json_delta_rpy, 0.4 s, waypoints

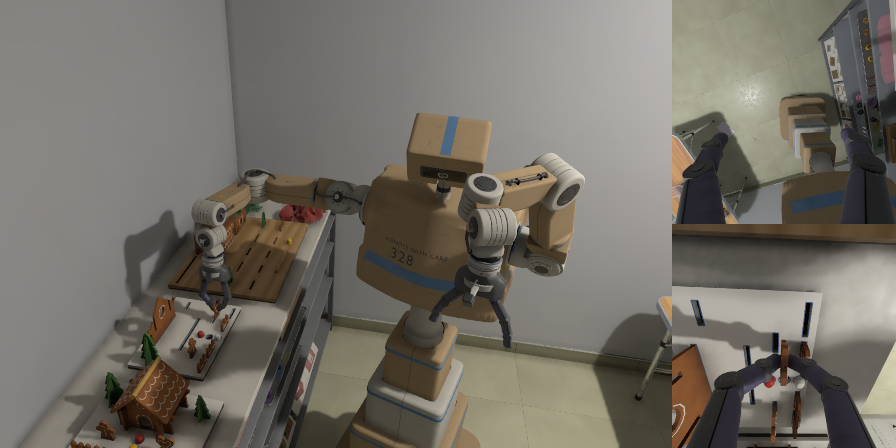R 301 -566 68, 12 6 -99, -29 96 2, 1, tips 0 -9 146, 0 9 147. L 398 187 400, 0 0 -100, 0 -100 0, 126, tips 0 75 146, 0 -74 147. Base. Camera 1212 296 1094, -76 -39 -51, -47 88 3

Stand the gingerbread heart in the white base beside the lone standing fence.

{"right": {"position": {"x": 2.7, "y": -11.1, "z": -7.3}, "rotation": {"roll": 0.5, "pitch": 0.2, "yaw": 0.0}, "grip": 0.00, "thumb": {"thumb_x": 0.0, "thumb_y": 10.6, "thumb_z": -4.6}, "index": {"index_x": 0.0, "index_y": -17.0, "index_z": -8.1}}, "left": {"position": {"x": 0.2, "y": 0.0, "z": -0.1}}}
